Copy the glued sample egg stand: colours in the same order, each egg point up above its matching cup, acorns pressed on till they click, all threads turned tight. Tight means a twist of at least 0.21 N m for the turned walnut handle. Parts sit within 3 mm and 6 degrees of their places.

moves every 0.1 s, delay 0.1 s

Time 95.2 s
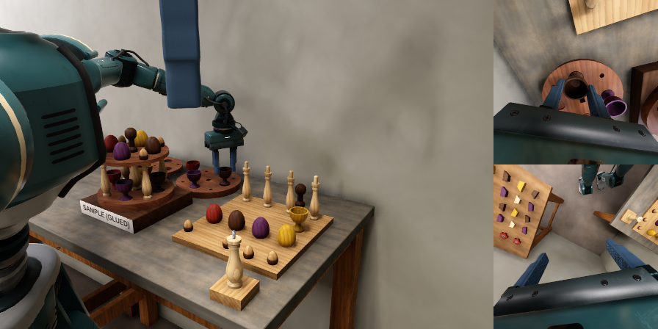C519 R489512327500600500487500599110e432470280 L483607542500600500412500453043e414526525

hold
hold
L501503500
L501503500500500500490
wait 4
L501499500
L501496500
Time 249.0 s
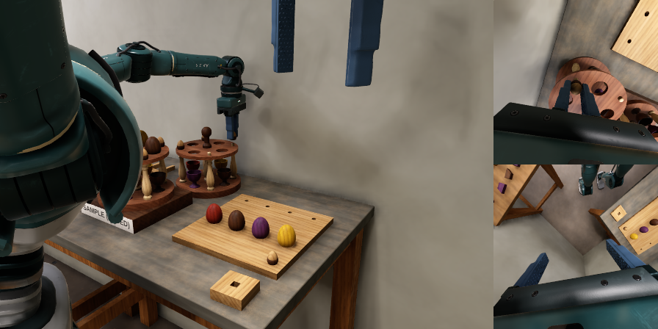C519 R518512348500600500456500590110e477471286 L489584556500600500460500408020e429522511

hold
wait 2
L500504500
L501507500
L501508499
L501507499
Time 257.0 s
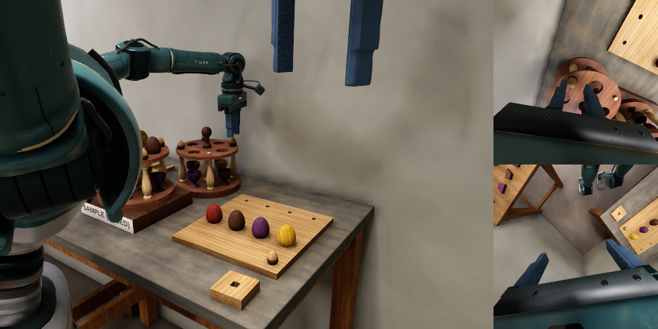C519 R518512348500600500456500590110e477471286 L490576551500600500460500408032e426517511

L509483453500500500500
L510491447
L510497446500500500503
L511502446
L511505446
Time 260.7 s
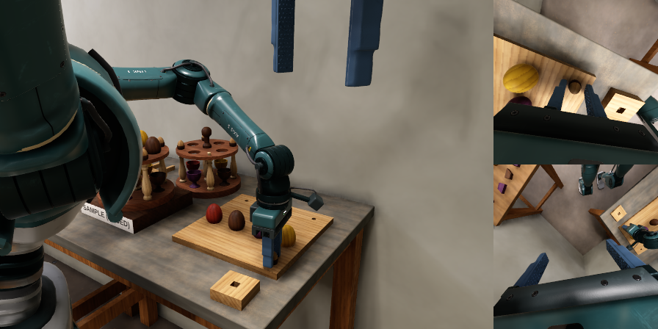C519 R518512348500600500456500590110e477471286 L513617434500600500460500408035e467530483

L500500500500500500475
hold
hold
hold
hold
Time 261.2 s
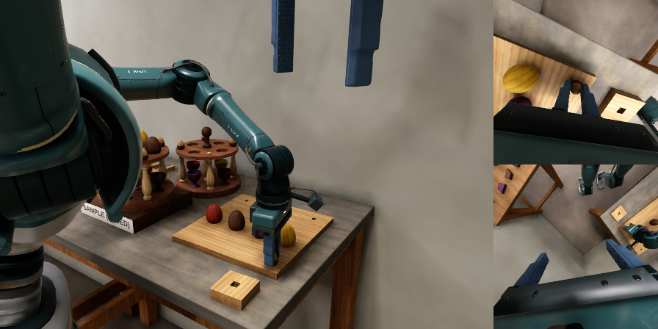C519 R518512348500600500456500590110e477471286 L513617434500600500460500408020e467530483

hold
L499491503
L497481509
L492475521
L486474533e476478527
L483474542
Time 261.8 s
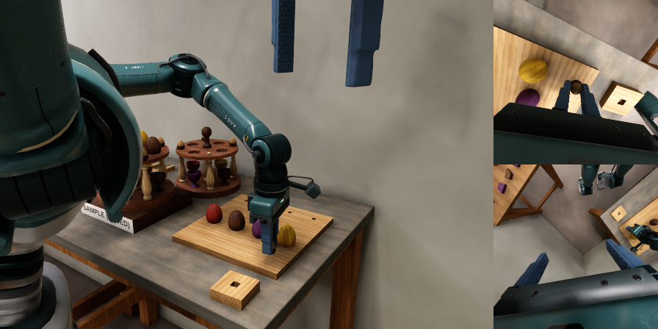C519 R518512348500600500456500590110e477471286 L511609440500600500460500408020e461523490

L481474545
L480476546
L481477547
L481478547
L481479547
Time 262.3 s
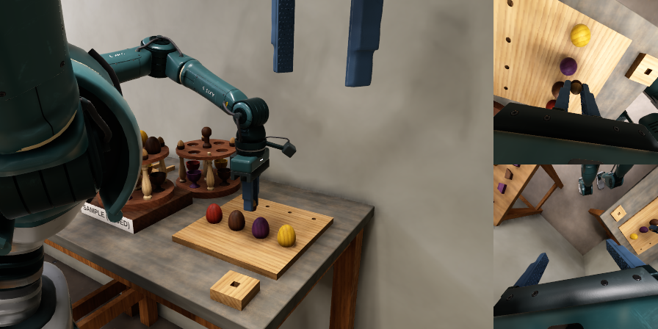C519 R518512348500600500456500590110e477471286 L500596464500600500460500408020e439516506

L480480547
L480480548e461493513
L480481548e460494511
L480482548e464498508
L480483549e466500506
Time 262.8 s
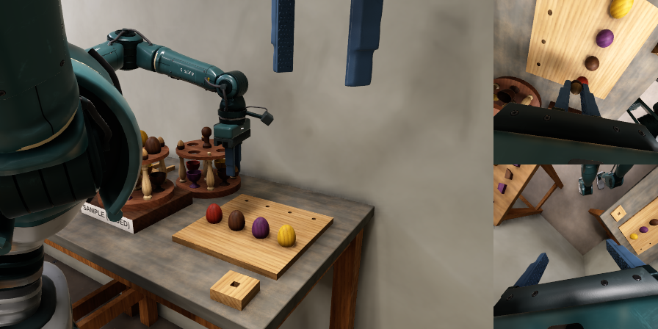C519 R518512348500600500456500590110e477471286 L489585490500600500460500408020e418514513

L480483549
L480484549
L479486550
L479490550
L480495548
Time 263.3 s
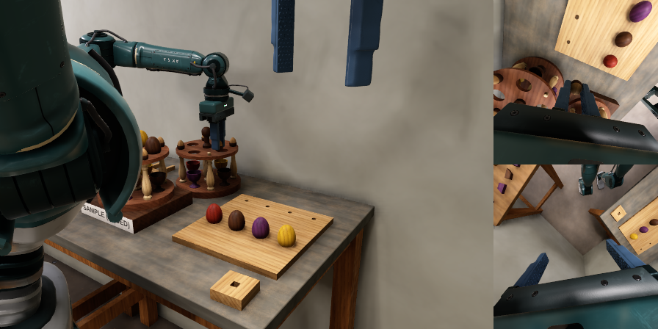C519 R518512348500600500456500590110e477471286 L478577516500600499460500408020e402516514

L484505539
L488515529
L494520516
L498518505e500500500
L500511500e501499500
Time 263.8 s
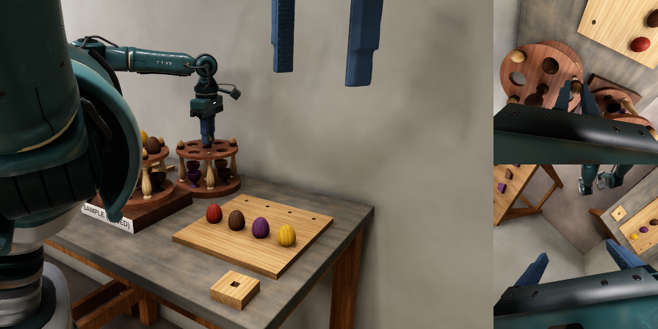C519 R518512348500600500456500590110e477471286 L472582532500600500460500408020e399518514

L501503499
hold
hold
hold
L501504500
L501508501
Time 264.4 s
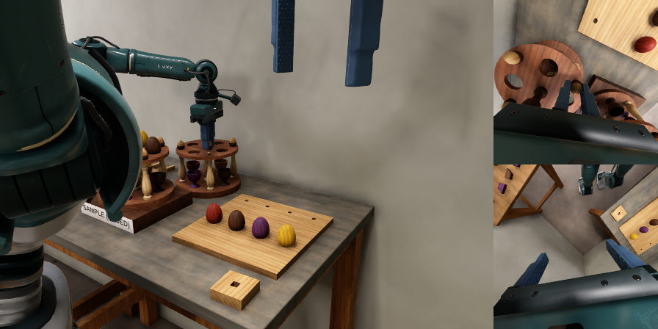C519 R518512348500600500456500590110e477471286 L472584532500600500460500408020e400519514

L501509501
L501508500
L500508500
L500508500
hold
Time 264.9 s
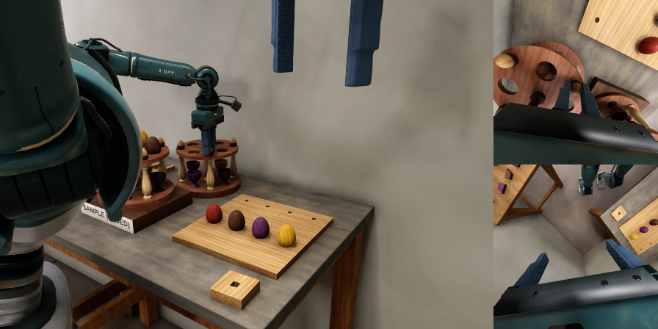C519 R518512348500600500456500590110e477471286 L472588532500600500460500408020e401519515

hold
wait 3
L499504500500500500510
hold
hold
hold
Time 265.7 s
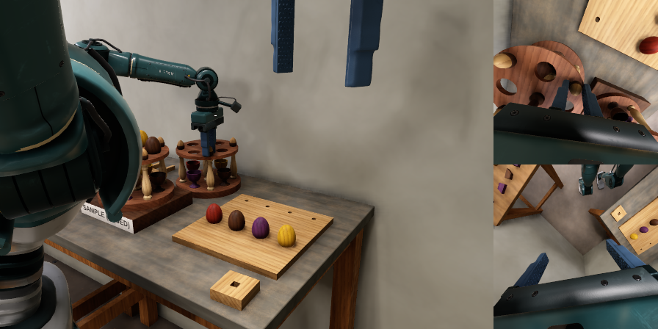C519 R518512348500600500456500590110e477471286 L472589532500600500460500408030e400520515

L500494500
L500485500
L501481500
L501483500
L500488500
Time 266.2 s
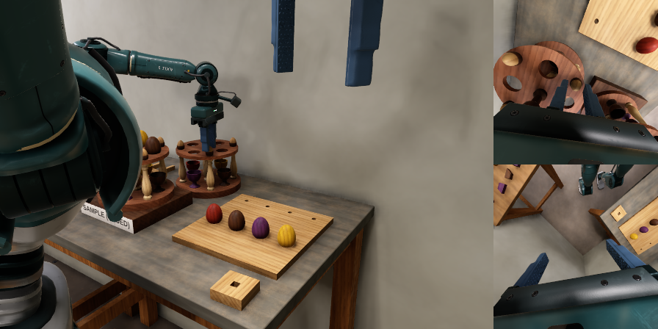C519 R518512348500600500456500590110e477471286 L472584532500600500460500408030e400518514

hold
hold
hold
L500500500500500500470
hold
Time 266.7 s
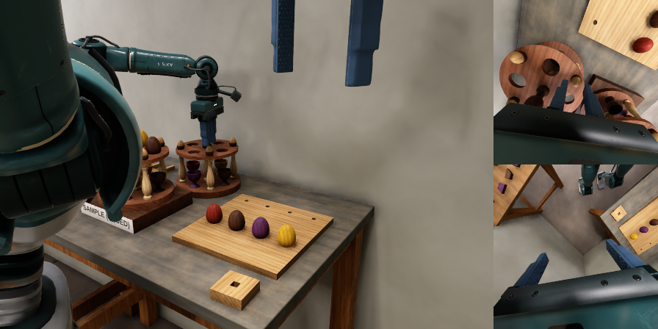C519 R518512348500600500456500590110e477471286 L472581532500600500460500408029e399518514

hold
hold
hold
hold
L500503500
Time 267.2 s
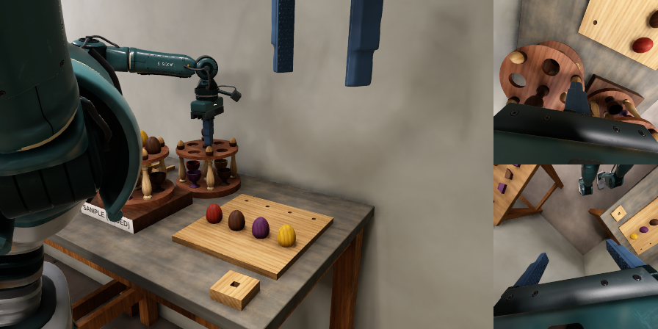C519 R518512348500600500456500590110e477471286 L472581532500600500460500408000e399518514

L500508500
L500511500
L499511500
L499513501
L499512501499500501500
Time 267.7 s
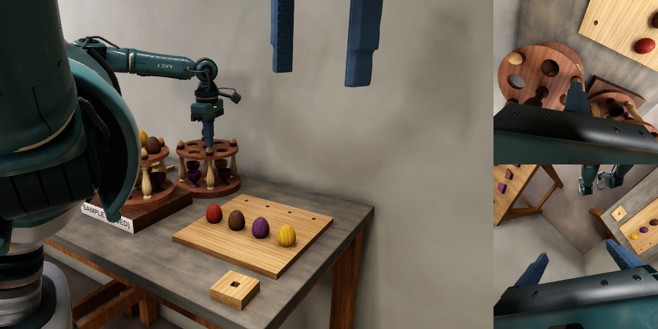C519 R517512348500600500456500590110e477471286 L472583532501600501460501408000e400519514

L499508500
L499501500
L499498500499500501531
L499497500
hold
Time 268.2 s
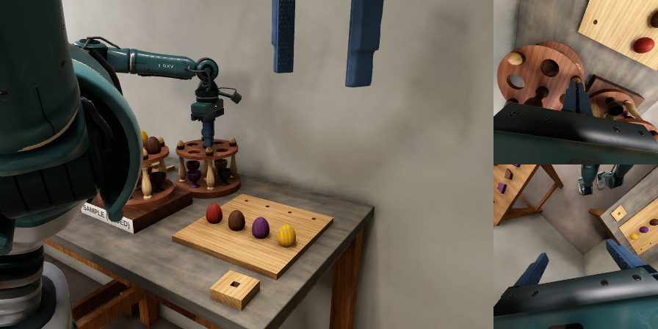C519 R518512348500600500456500590110e477471286 L472582532500600500460500408012e400519514

hold
hold
hold
L500504500
L500511500
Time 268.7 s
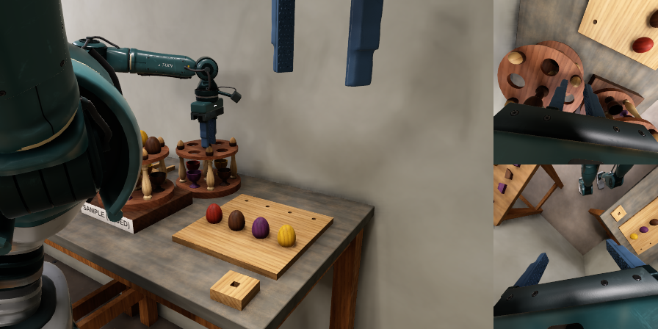C519 R518512348500600500456500590110e477471286 L472582532500600500460500408031e400519514

L500516500
L500515500
L500510500
hold
hold
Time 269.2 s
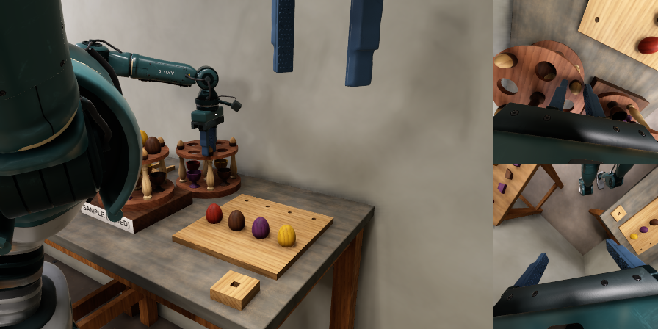C519 R518512348500600500456500590110e477471286 L472589532500600500460500408031e400520515

L500500500500500500479
hold
hold
hold
hold
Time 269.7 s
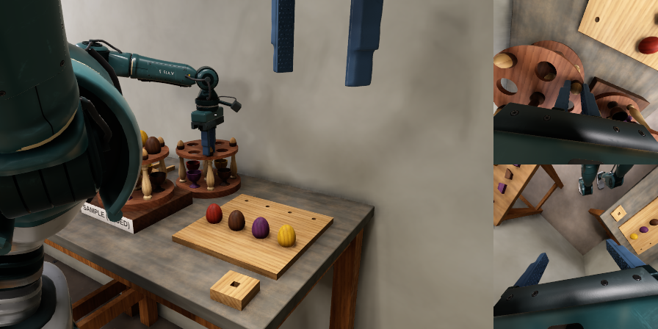C519 R518512348500600500456500590110e477471286 L472589532500600500460499408020e400520515

L500498500
L501497500
L501497500
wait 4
L500500499
L500501499501500500512e501498500
Le501498500
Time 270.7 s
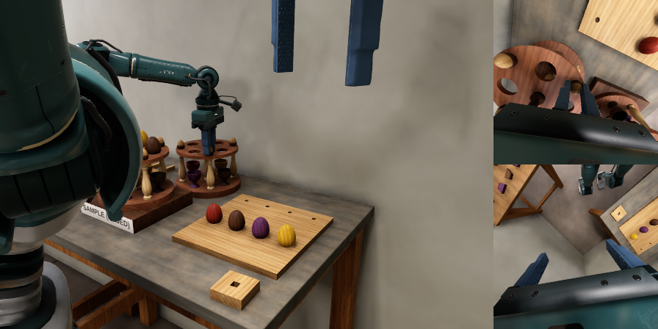C519 R518512348500600500456500590110e477471286 L472588532500600500460500408020e401520515

L500501500
hold
hold
hold
L499490500
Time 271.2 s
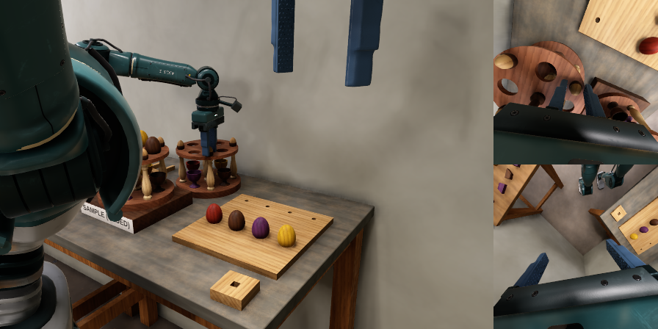C519 R518512348500600500456500590110e477471286 L472589532500600500460500408032e401520515

L500479498
L502471487
L503471474500500500512
L505481461
L506495452500500500520e502493499
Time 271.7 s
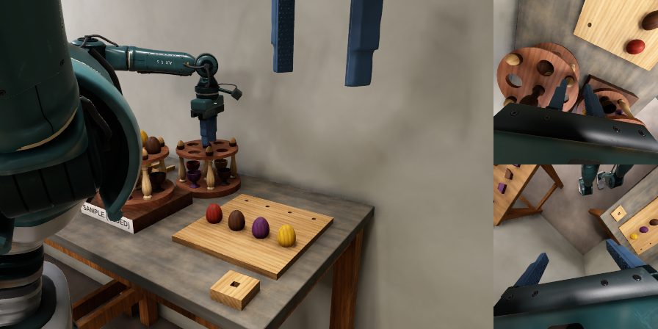C519 R518512348500600500456500590110e477471286 L473577524500600501460500408039e399517514

L506505449
L506510449499500500506
L506516450
L506521451
L505526454
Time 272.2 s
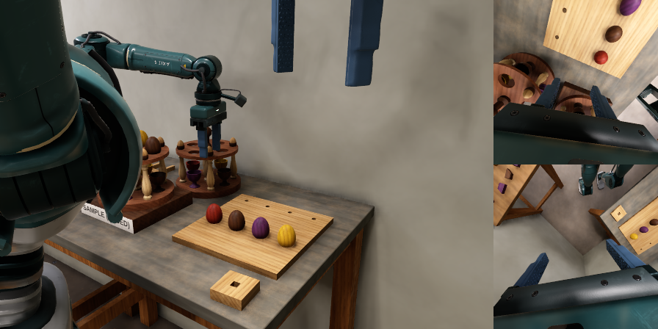C519 R518512348500600500456500590110e477471286 L476582497500600500460500408058e406516514

L504530460e523500499
L503532472
L502532483
L500527492
L500519498
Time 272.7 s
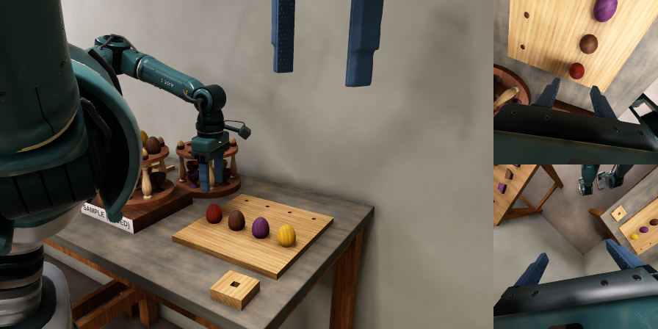C519 R518512348500600500456500590110e477471286 L478596482499600500460500408058e415518514

L500510500
L500504501
hold
hold
hold
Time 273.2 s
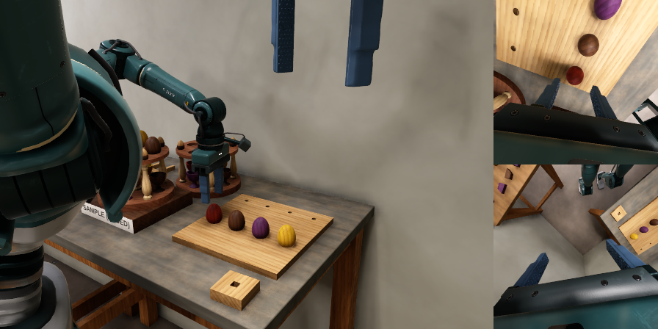C519 R518512348500600500456500590110e477471286 L478602482500600500460500408058e416520514

L501509500
L501518501
L501525501
L501527501
L500524500
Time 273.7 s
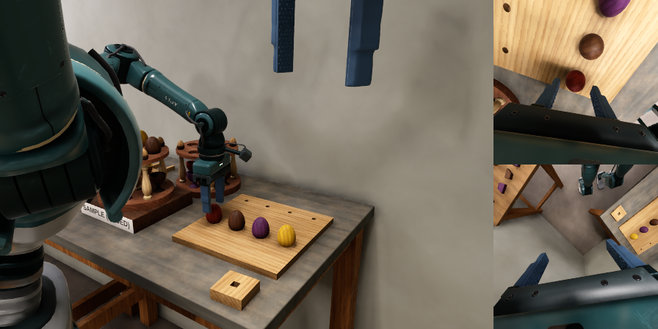C519 R518512348500600500456500590110e477471286 L479611482499600500460500408058e419524513

L500517500
L500509500
hold
hold
L500500500500500500475
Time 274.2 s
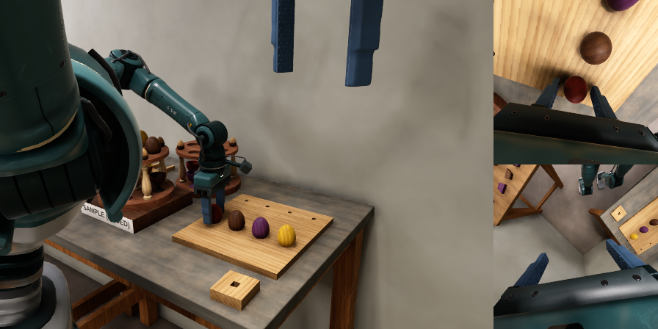C519 R518512348500600500456500590110e477471286 L479616482500600500460500408058e421526513

hold
hold
hold
hold
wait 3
L498490501
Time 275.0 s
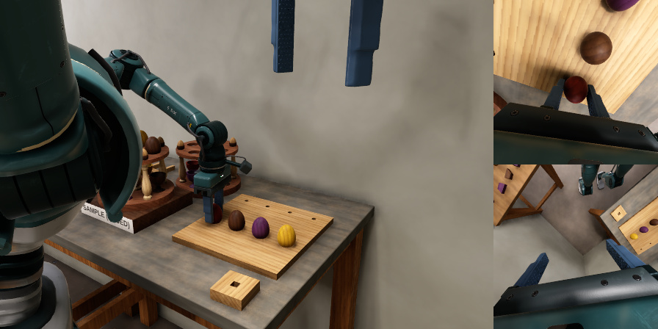C519 R518512348500600500456500590110e477471286 L479616482500600500460500408041e421526513

L495480503e489488502
L488471512
L481467521500498500500
L476465528500496500500
L475465532500496500500
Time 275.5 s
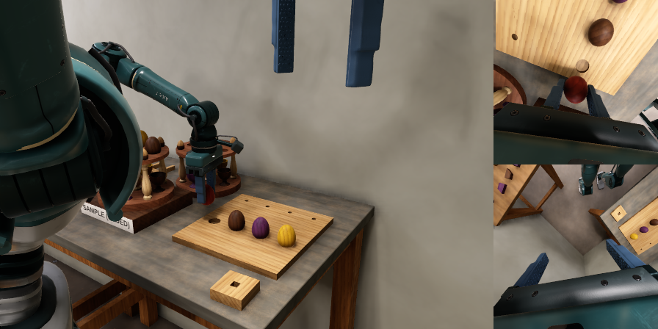C519 R518512348500600500456500590110e477471286 L471601490500600500463500407041e405521515

L476466534500495501500
L478467536500494501500
L480468538500494501500
L482468540501494500500
L484469541501494500500
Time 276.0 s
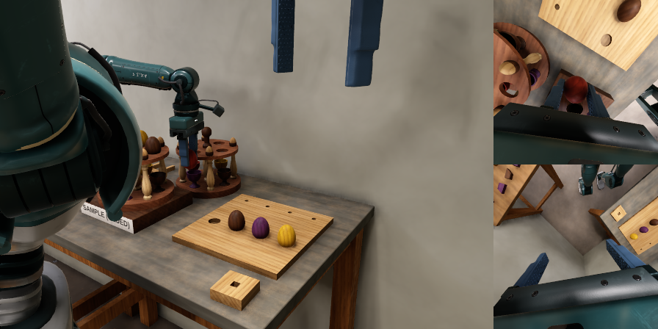C519 R518512348500600500456500590110e477471286 L459583509501600500472500404041e384522512

L486470543500494501500
L489472544500494501500
L491473546501493501500
L493476548501494500500
L496480549501494500500
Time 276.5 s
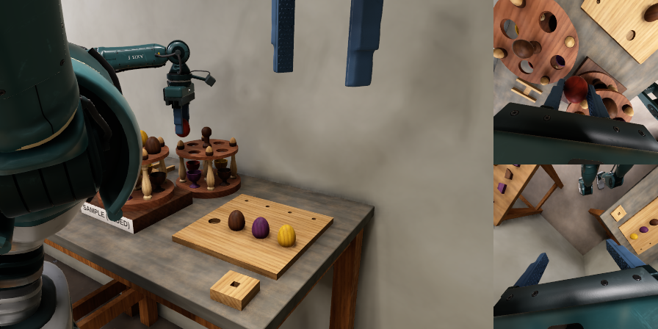C519 R518512348500600500456500590110e477471286 L453568533500600500483500401041e382522512

L500487551501494500500e520486504
L504496551501495500500
L506512546501495500500
L507530536501496501500
L505536523
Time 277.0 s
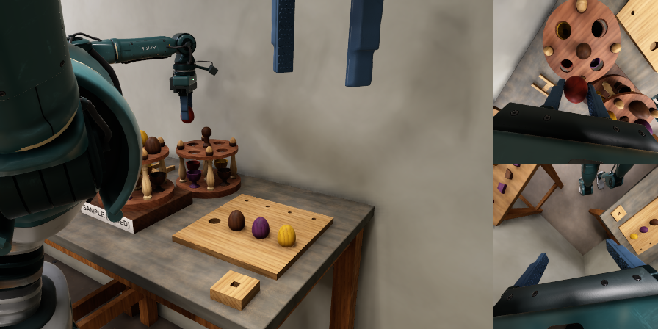C519 R518512348500600500456500590110e477471286 L455571558500600499493499400041e394517514

L503534511501499500500
L502528503
L501521500
L501512500
L500505500
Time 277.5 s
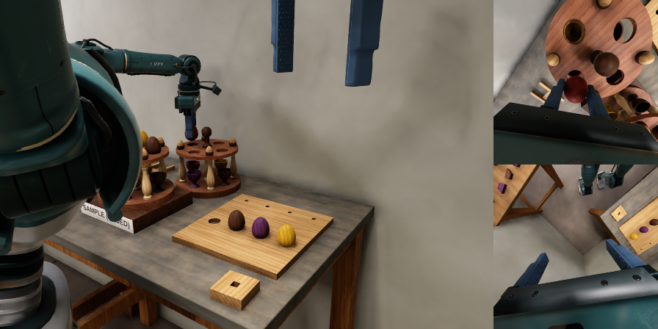C519 R518512348500600500456500590110e477471286 L455584561500600500494500400041e397520514

hold
hold
hold
L501503500
L502507501
L502509501
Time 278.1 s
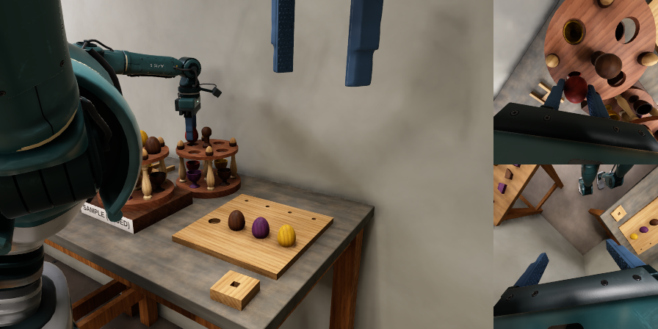C519 R518512348500600500456500590110e477471286 L456585561500600500494500400041e397521514

L501509500
L500509500
L500508500
L500505500
hold
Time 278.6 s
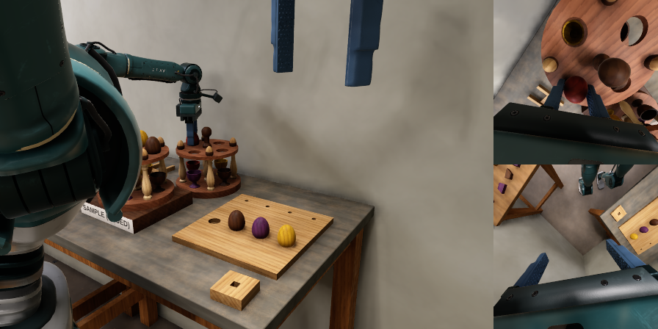C519 R517512348500600500456500590110e477471286 L456589561500600500494500400041e398522515

L500504500
hold
hold
L500504500500500500511
hold
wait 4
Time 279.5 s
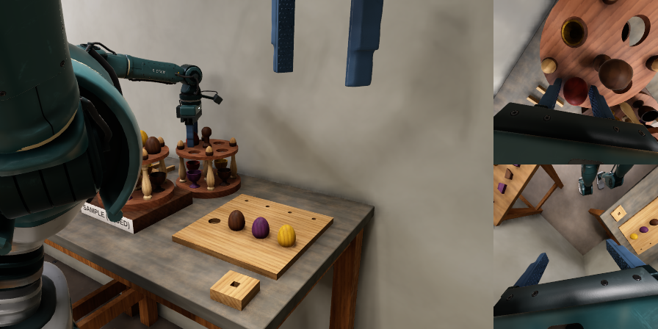C519 R518512348500600500456500590110e477471286 L456590561500600500494500400052e398522515

L500488500
L500475499
L502463495
L505456488
L510457476
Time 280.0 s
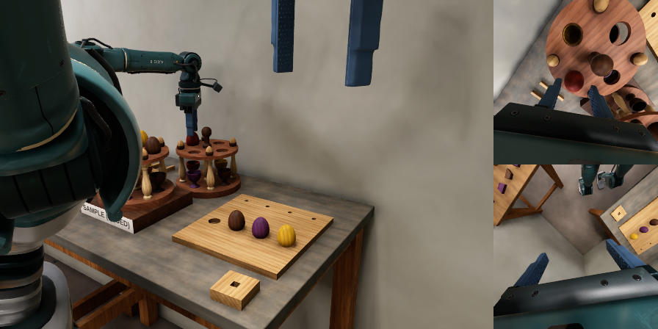C519 R518512348500600500456500590110e477471286 L457575558500600500494500400052e396519514

L515465465e496488498
L519478456
L521489450499500500503
L521499448499500500500
L521505448
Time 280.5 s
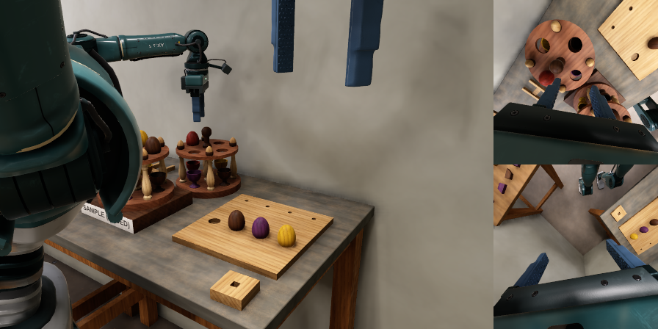C519 R518512348500600500456500590110e477471286 L467565535500600500494500400055e395515514

L522510448
L522513449500500500503e515493500
L521516450
L521517450
L520520450
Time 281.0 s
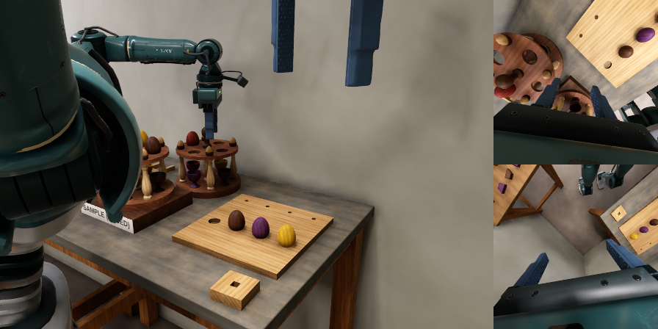C519 R518512348500600500456500590110e477471286 L478572508500600501494501400058e404513514

L520521451
L520524452
L520526454e535499495
L519529456e537501493
L516532459e536506492
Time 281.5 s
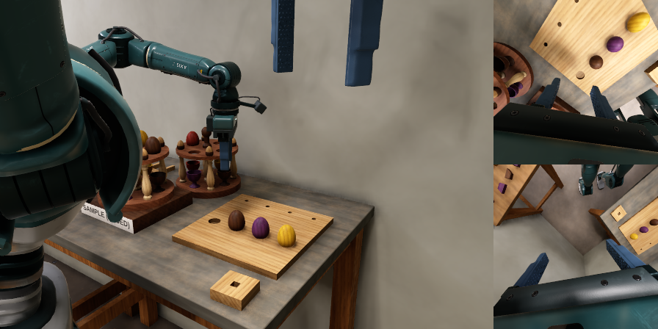C519 R518512348500600500456500590110e477471286 L489585482499600501494501400058e423513511

L513533468e531509492
L509532478499500499500e522511494
L505528489
L501521497
L500511500
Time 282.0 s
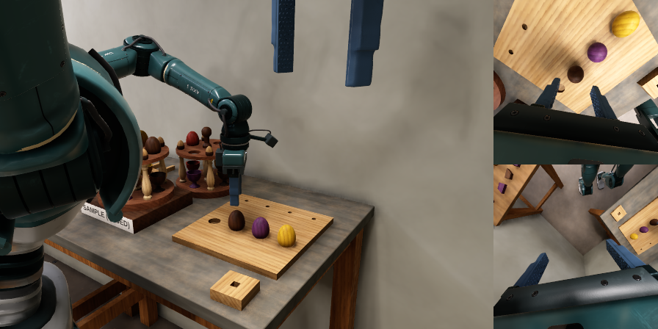C519 R518512348500600500456500590110e477471286 L493601472500600500494500400058e434518509

L500504500
hold
hold
hold
L500509500
L500518500
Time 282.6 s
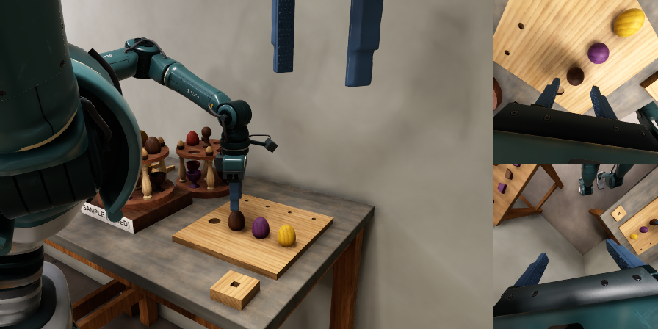C519 R518512348500600500456500590110e477471286 L493603472500600500494500400058e434519508

L500525500
L500527500
L500524499
L500517500
L500509500
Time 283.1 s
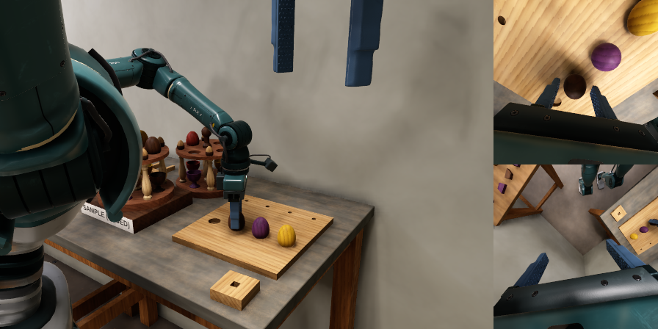C519 R518512348500600500456500590110e477471286 L494615472500600500494500400058e437526508

hold
hold
L500500500500500500475
hold
hold
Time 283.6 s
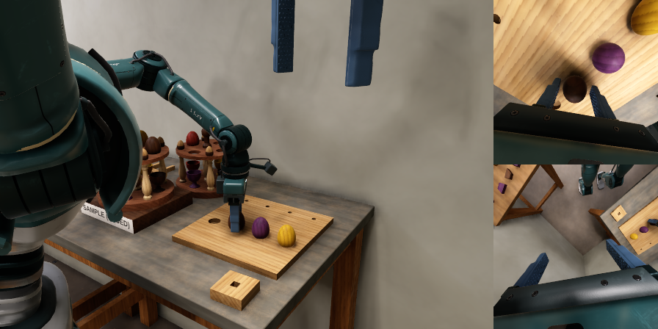C519 R518512348500600500456500590110e477471286 L493616472500600500494500400047e437526508

hold
hold
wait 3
L500490499
L500478500e495486502
L499465508
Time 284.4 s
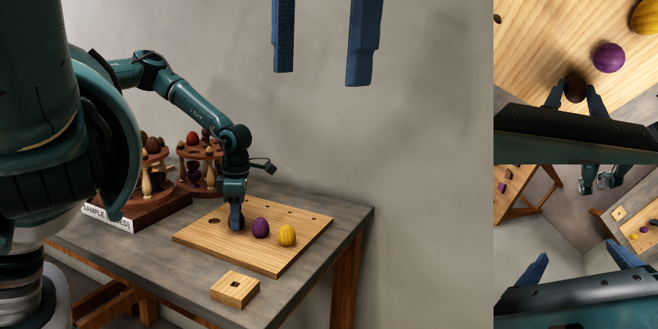C519 R518512348500600500456500590110e477471286 L494613472500600500494500400041e436523508

L497457516
L495456526
L494459534
L493464540
L493468545
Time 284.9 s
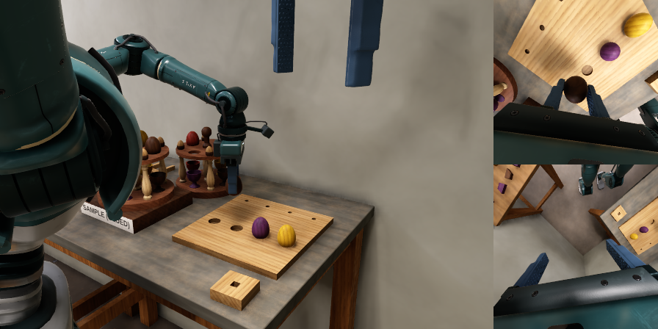C519 R518512348500600500456500590110e478471286 L491591484500600500494500400041e422515512

L492473547
L491476549e480493502
L491479550e483494501
L491481552
L491484553
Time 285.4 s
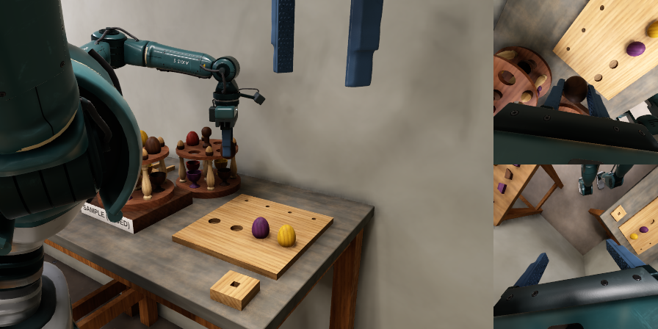C519 R518512348500600500456500590110e477471286 L487579508500600500494500400041e413513513

L491488553
L491493553
L491499551
L493511541
L495520528
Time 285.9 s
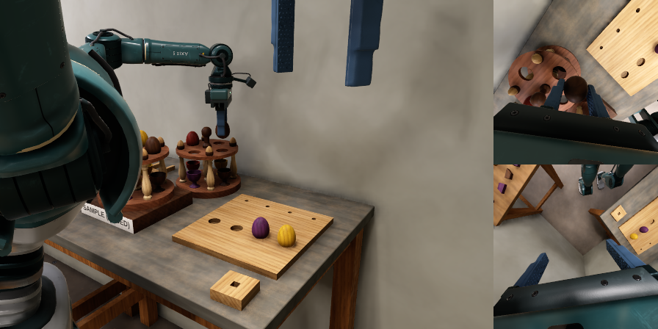C519 R518512348500600500456500590110e477471286 L481574538501600499494499400041e411515514

L498523514
L500520505
L500512500
hold
hold
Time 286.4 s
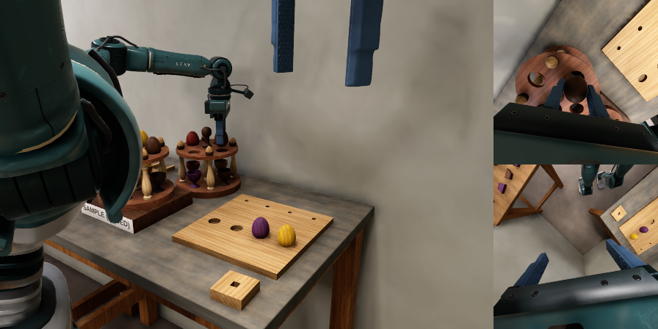C519 R518512348500600500456500590110e477471286 L480583544500600500494500400041e412518514

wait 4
L501500500
hold
L501500500
hold
hold
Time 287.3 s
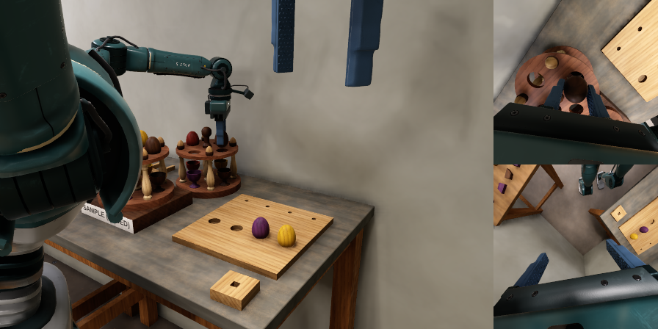C519 R518512348500600500456500590110e477471286 L481583544500600500494500400041e412518514

L500504501
L501509501
L501511501
L500510500
L500509500
L500508500
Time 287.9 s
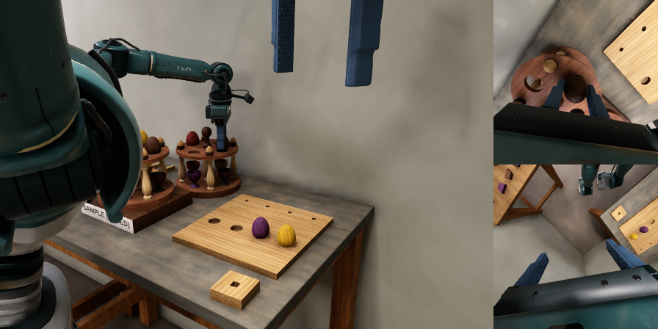C519 R518512348500600500456500590110e477471286 L481588544500600500494500400041e413520514

L500505500
hold
hold
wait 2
L500504501500500501511
hold
